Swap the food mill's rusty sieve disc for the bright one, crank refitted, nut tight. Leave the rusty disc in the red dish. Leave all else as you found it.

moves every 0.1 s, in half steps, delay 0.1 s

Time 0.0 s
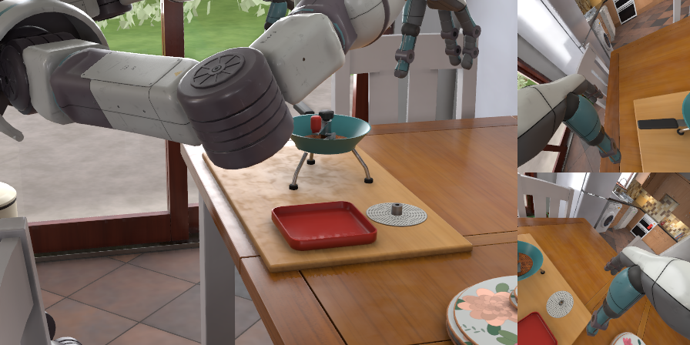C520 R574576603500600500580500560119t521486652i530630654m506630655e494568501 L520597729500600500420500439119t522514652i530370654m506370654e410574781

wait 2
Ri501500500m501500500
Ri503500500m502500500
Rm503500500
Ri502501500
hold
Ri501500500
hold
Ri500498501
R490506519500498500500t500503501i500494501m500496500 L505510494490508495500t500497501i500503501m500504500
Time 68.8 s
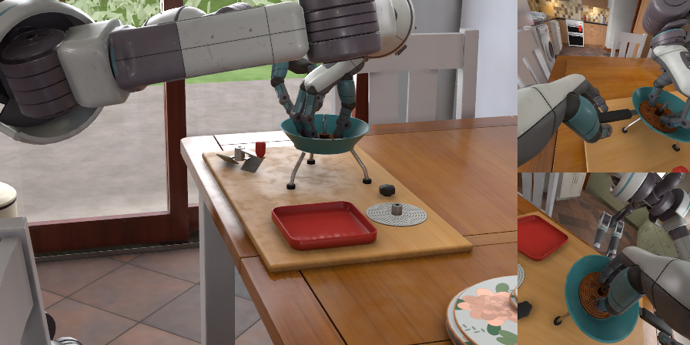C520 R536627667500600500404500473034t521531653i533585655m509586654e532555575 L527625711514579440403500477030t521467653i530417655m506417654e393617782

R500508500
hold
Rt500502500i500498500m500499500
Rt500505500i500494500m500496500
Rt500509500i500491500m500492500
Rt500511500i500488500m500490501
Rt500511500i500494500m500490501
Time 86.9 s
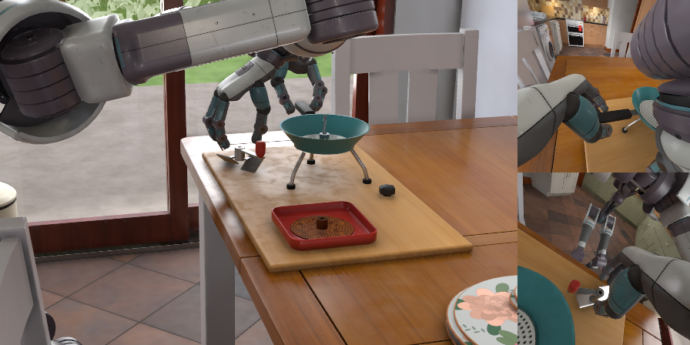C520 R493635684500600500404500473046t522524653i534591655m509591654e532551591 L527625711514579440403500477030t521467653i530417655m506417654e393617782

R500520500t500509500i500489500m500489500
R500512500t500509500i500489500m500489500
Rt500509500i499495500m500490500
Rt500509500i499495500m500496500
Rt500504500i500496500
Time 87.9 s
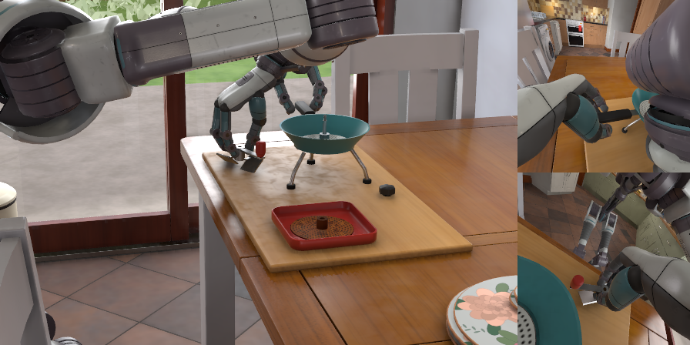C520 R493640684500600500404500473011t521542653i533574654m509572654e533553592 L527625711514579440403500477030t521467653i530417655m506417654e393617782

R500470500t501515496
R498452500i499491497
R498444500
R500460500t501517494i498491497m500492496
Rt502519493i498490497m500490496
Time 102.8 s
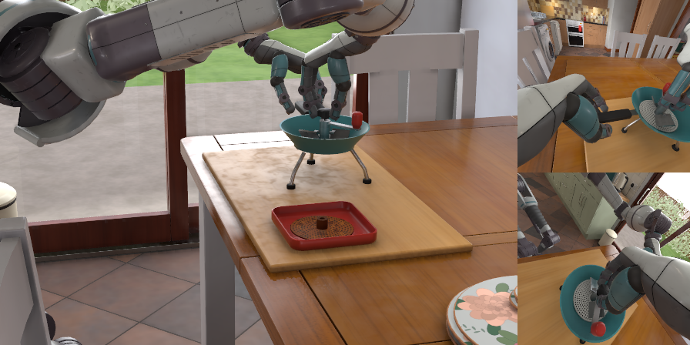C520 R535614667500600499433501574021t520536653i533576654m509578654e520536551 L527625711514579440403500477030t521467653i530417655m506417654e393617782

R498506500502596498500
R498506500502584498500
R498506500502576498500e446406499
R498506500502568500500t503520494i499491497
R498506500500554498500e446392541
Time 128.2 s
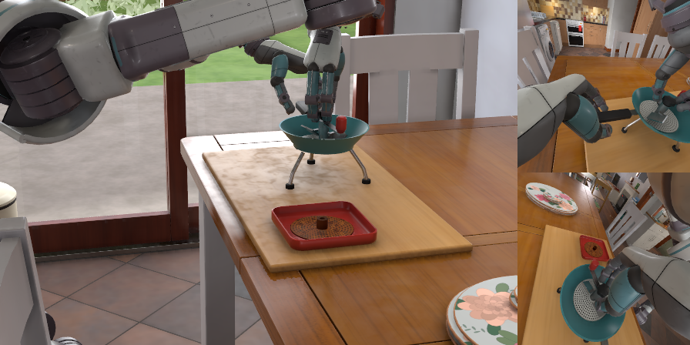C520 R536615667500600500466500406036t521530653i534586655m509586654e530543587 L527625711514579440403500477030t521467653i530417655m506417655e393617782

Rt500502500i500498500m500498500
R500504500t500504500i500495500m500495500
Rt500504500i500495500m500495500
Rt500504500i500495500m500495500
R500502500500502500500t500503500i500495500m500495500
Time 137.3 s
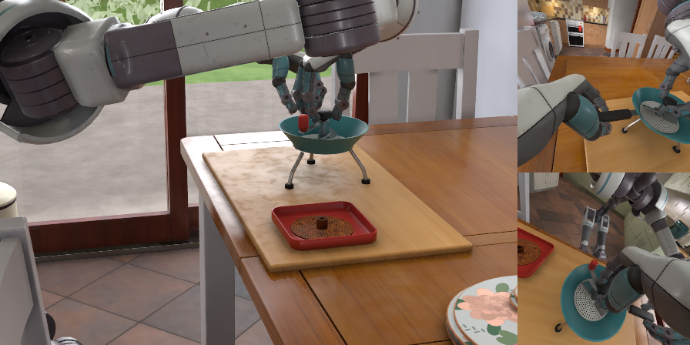C520 R536616667500600500400500491024t521536653i534580655m509581655e530551569 L527625711514579440403500477023t521463653i530420655m506419655e393617782

R500502500500506500500t504535486i498482494m499481492 Lt504465485i499524490m501513494
R500502500500516500500t504535486i498482494m499482492 Lm501512495
R498500498500538500500t504535486m499482493 Lt504467486i500524491m501512495
R498500498500560500500 Lt504468487
R498500498500584500500t505538483i496481493m499480491 Lt503470488i499523492m500512496
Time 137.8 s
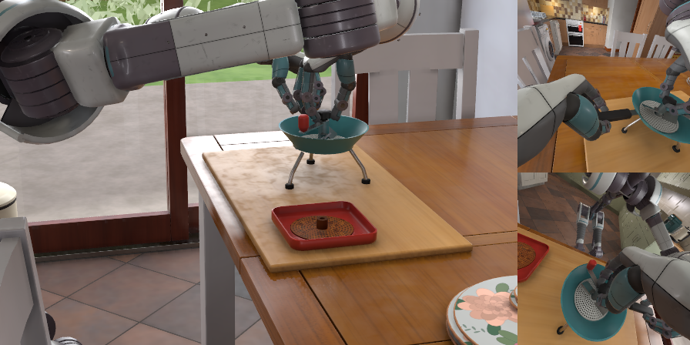C520 R536616667500600500400500504019t521539652i534578654m508579654e530551566 L527625711513579440403500477017t522459652i530422654m506422654e393617782

R498502496502602500500t506542480i496479492m499478490 Lt503473490i498520493m500511496
R496502496502610498500t507545478i496477491m500476489 Lt502476492i499518494m500509497
R496502498502610498500m500477489e459512392 Lt502479493i500516495m501508497
R496502498502600500500t506544479 Lt502482494i500514495m501507497
R496502498504590500500t506542481i496479492m498478490 Lt501484495i499512496m501506497
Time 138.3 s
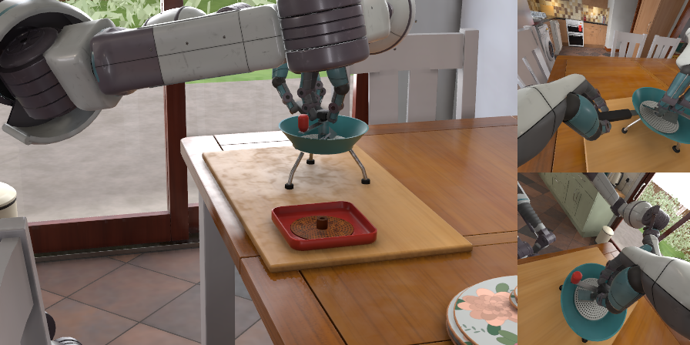C520 R535616666500600498437502578019t521539652i534578654m509579654e522552544 L527625711514579440403500477017t522460652i530422654m505422654e393617782

R496502500504582498500t505538483i497480493m500480491
R496502502502576498500t505536485i497481494m500481492 Lt501482495i499514496
R498502502502572498500t504535485i497482493m500482492 Lt502480493i500515495m500508497
R498504502502568498500t504534486i496483494 Lt502479493
R498502500500568498500t504532487i497484494m499483493e489484489
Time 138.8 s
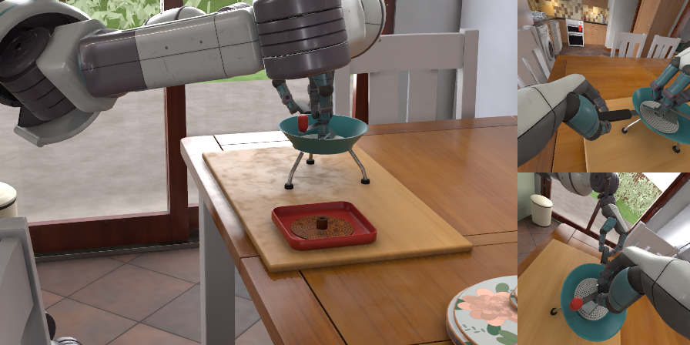C520 R535616666500600500503500600019t521539652i534578654m509579654e514549530 L527625711513579440403500477018t522460652i530422654m506422654e393617782

R498502500500568500500 Lt502480493
R500504502500570500500t504533487e501482508
R500502502500570498500t505534486i497483494m500482492e508484523
R500502502500576498500t505536485i497482493
R500502502500580498500m499481492
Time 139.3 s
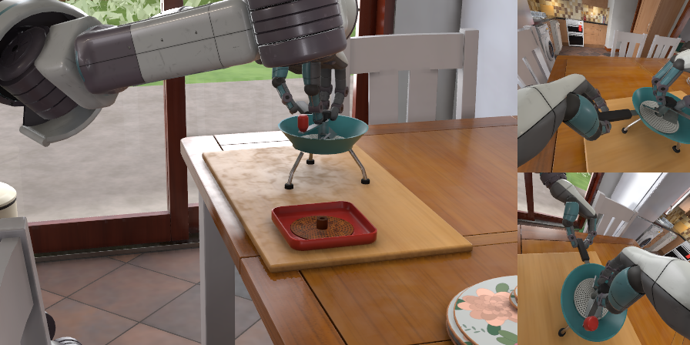C520 R534616666499600500559500580019t521539652i534578654m508579654e513545531 L527625711513579440403500477018t522460652i530422654m506422654e393617782

R500502504498586498500
R500502504498594500500e523434602
R500502504498598500500
R500500502498596498500
R500500502496588498500e516454616
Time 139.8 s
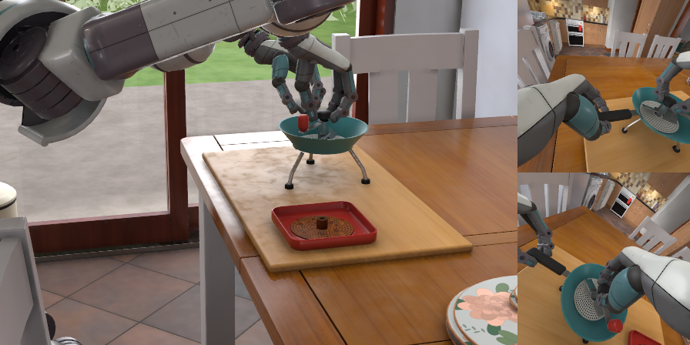C520 R534616667499600501599501516019t521539652i535577654m508578654e518532550 L527625711513579440403500477018t522460652i530422654m506422654e393617782

R502500502496576500500
R502500502498566500500
R502500500498556500500
R500500500498550500500t511536485i496484494
R500498500498544500500
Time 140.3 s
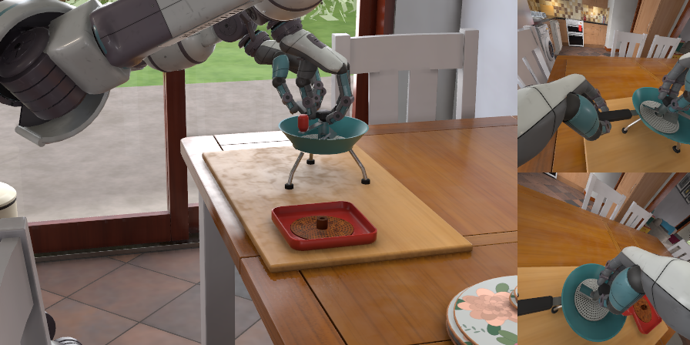C520 R535616667500600501589501454018t515539652i535576653m508579655e521524572 L527625711513579440403500477018t522460652i530422654m506422654e393617782

R500498500498542500500m500480491
R500498500498540500500t514534487
R502498500500534500500e504502528
Rt517534487i496485495
R500498498500508502500t516533487i497487496
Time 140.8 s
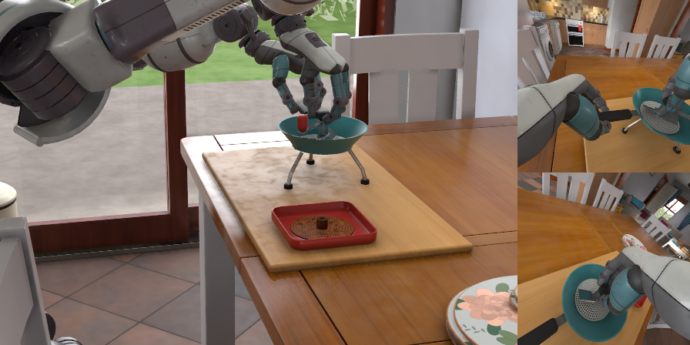C520 R535616667500600500569500427018t515539652i534575653m508581655e521522581 L527625711513579440403500478018t522460652i530422654m506422654e393617782

Rt512533487i497489496m499480491
hold
R498500498500498500500t507522493i498493497m500487495 Lt501487496i499510497m500505498
R498500498500490500500t502505499i500498500m501497499 Lt500497499i500502499m500501499
R498498498500482500500t500499500i501500500m501500500 Lt500501500i500499500m500499500
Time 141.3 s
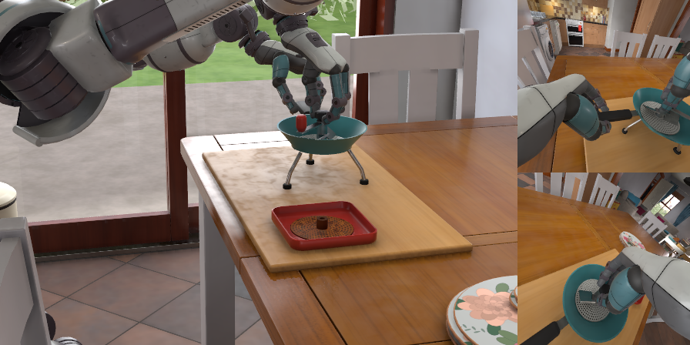C520 R535616667500600500567500426018t520538652i534574653m508580655e521523582 L527625711513579440403500478018t522460652i530422654m505422654e393617782

R500500498500480498500i500501500m500501500
R500500498500484498500t499500500
R500500498500490500500t499500500i499501500m500501500 Lt500501500i500499500m500499500
R500500500500494500500t499498499i500504500m500504500 Lt500503500i500496500m500496500
R500500500500496500500t500493499i500510500m500507499 Lt500504500i500496500m500495500
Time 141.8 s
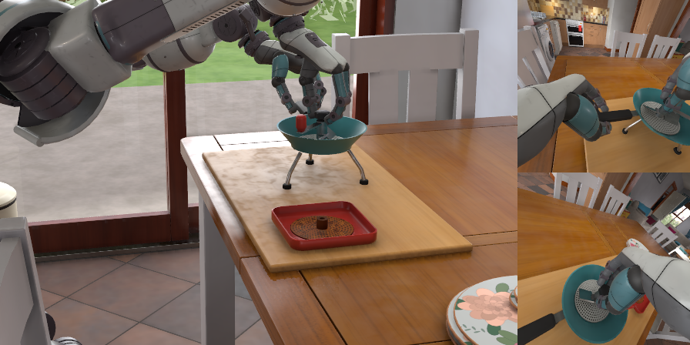C520 R535616667500600500577500436024t520535653i534576654m508582655e521522579 L527625711514579440403500477022t522462653i530420655m505420655e393617782

Rt501489500i500514501m501509500 Li500498500
Rt501489501i500513501m501509500 Lt500502500m500499500
R500496500t501490501i500511501m501510500 Lt500502501
R500486500t501491500i500510500m500510499 Li499500500
R500472500t501493500i500508500m500507500
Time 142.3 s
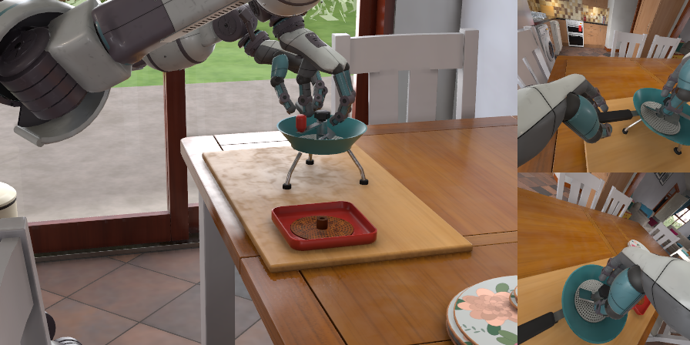C520 R535616667500600500578500437052t521522653i534593655m509595655e521522578 L527625711514579440403500477030t521467653i531416655m505415655e393617782

R500458500m500503500e493490487
R500456500t500498500
R500474500
hold
hold
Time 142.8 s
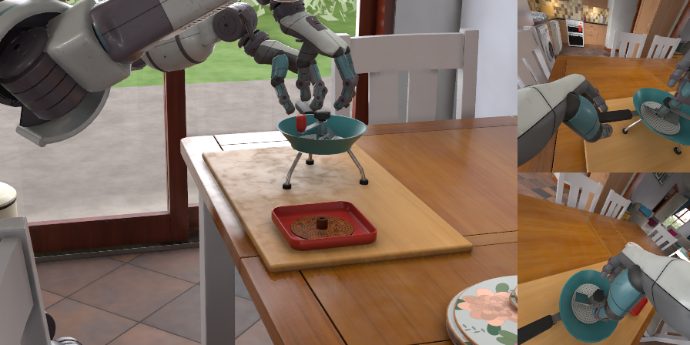C520 R535608667500600500578500437066t521515653i534601655m509602655e519520576 L527625711514579440403500477031t521468653i530416655m505416655e393617782

R500500500
R498492498t500498500i499502500m500501500 Lt500502500i500498500m500499500
R498472496t500494500i499506500m500505500 L500498502t500506500i500494500m500495500
R497450488t500493500i500507500m500506500 L497492506t500509500i500491500m500492500
R495432465m500505500 L495480516t500510500i500490500m501490500
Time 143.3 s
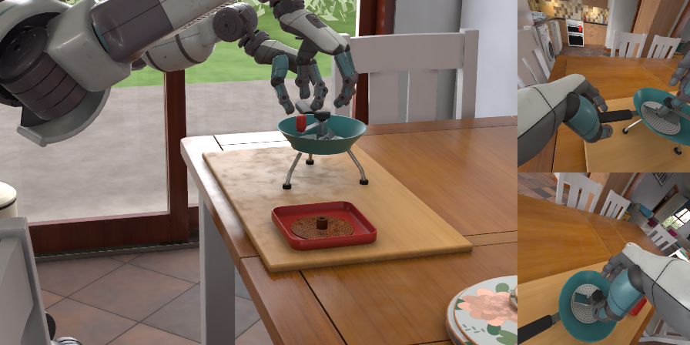C520 R535606667500600500578500437070t521513653i533603655m509603655e518519575 L527625711514579440403500478036t521470654i530414655m505414655e393617782

R491430443e478490428 L494464524t500511500i500490500m501489500
R492442433e473488423 L491446533t500511500i500490500m500489500e489468513
R493462441e467476439 L491434537t500511500i500489500m500489500e491462515
R497480468e475476468 L491424537t500509500i500491500m500492500e495458514
R497494490e489488491 L491422531e501460510
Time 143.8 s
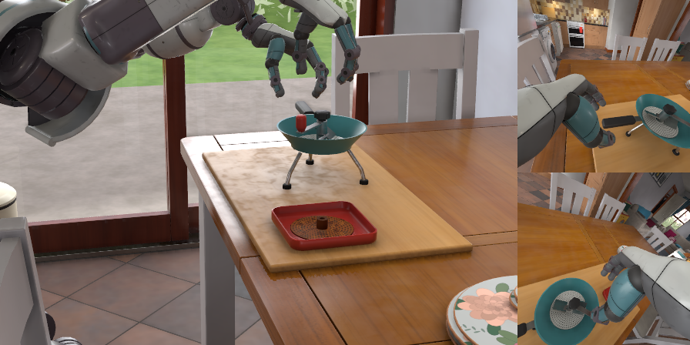C520 R533591654500600501578500437080t521508653i534608655m509608655e512514560 L525614718514579441403500477070t521487654i530397655m506397655e391611785

L496428524e505462508
L499446514500500500500e508470505
R502500500 L499468506
hold
L500500500
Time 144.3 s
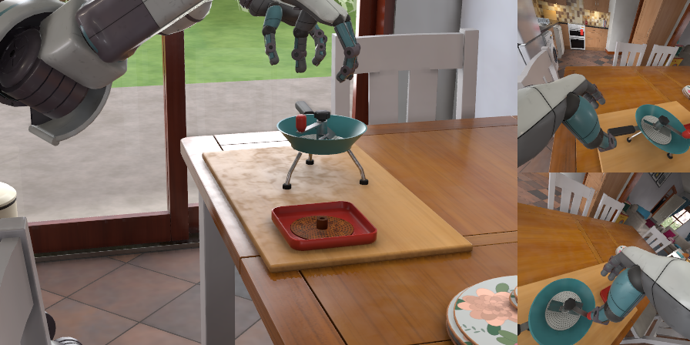C520 R533590653500600500578500437080t521508653i534608655m509608655e510513559 L524599723514579440403500477080t521492654i530392655m506392655e392603787

hold
hold
hold
L500500498
hold
hold
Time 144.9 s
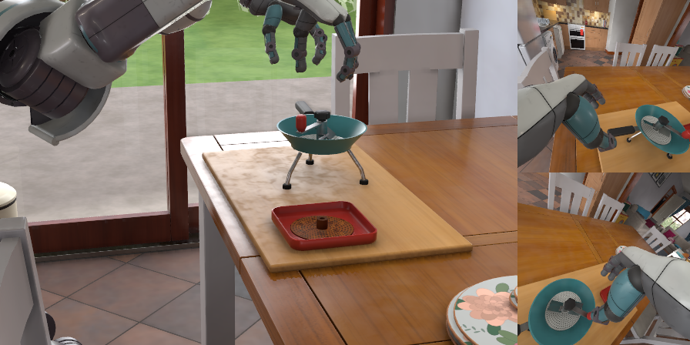C520 R533590653500600500578500437080t521508653i534608655m509608655e510513559 L524599723514579440403500477080t521492654i530392655m506392655e392603787

hold
hold
hold
hold
hold
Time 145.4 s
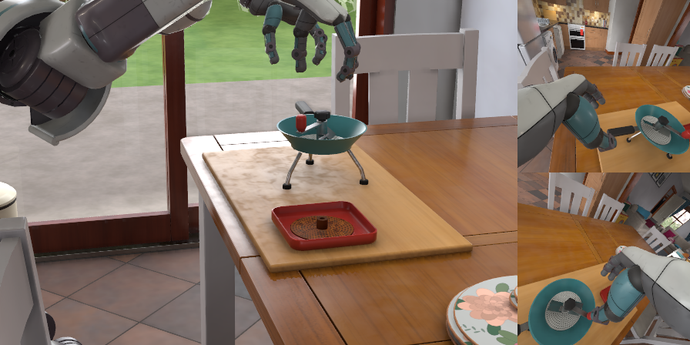C520 R533590653500600500578500437080t521508653i534608655m509608655e510513559 L524599723514579440403500477080t521492654i530392655m506392655e392603786

hold
hold
hold
hold
hold
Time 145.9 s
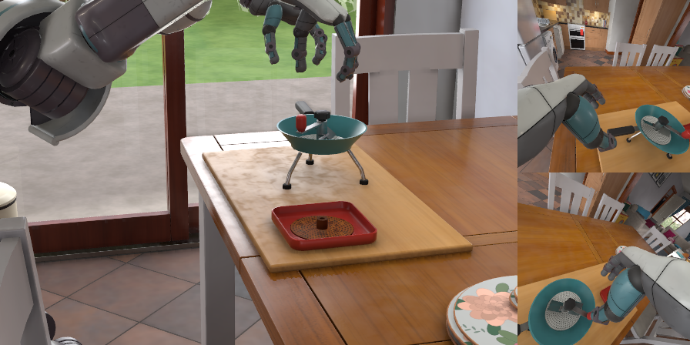C520 R533590653500600500578500437080t521508653i534608655m509608655e510513559 L524599723514579440403500477080t521492654i530392655m506392655e392603786

done
